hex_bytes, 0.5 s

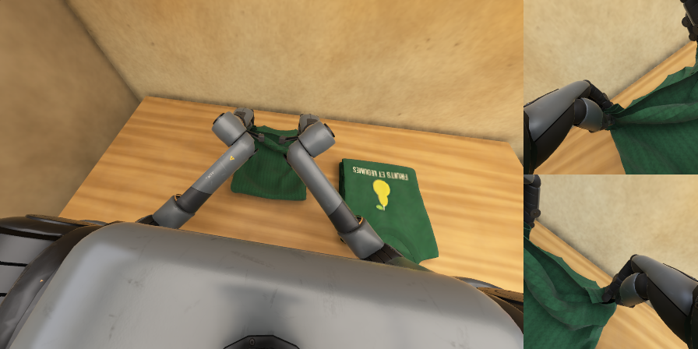R 149 516 444, 3 97 26, 15 -26 96, 0, tips 10 54 118, 23 35 118, 6 67 125, -13 50 121. L -51 521 476, 4 97 25, -15 25 -96, 0, tips 13 -48 122, 25 -59 125, 6 -64 123, -13 -55 121. Base. Head 9 62. Camera 641, 0 88 47, 100 0 0

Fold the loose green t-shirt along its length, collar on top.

800800800800800800FFF800800800800800800800800800800800800800800800800800800FFF8008008008008008008008008008008008007FE800800800800
